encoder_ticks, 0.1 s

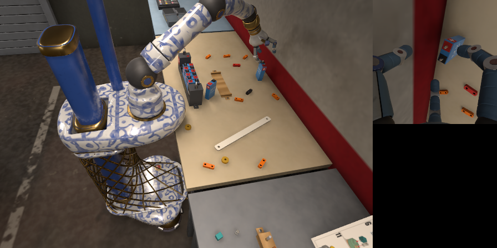R joints -19 53 21 66 -54 46 -95, 710 279 1006, 56 -8 -83, -75 37 -54, 79, tips 0 -48 146, 41 24 146, -41 24 146. Torso joints 586. Base. Camera 80 -659 1607, 15 64 -75, 98 -19 3
1831,2649,2290,2796,1431,2573,965,79,0,-48,146,41,24,146,-41,24,146,586,0,0,2048

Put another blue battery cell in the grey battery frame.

1831,2679,2293,2752,1397,2572,842,80,0,-48,146,42,24,146,-41,23,146,586,0,0,2048
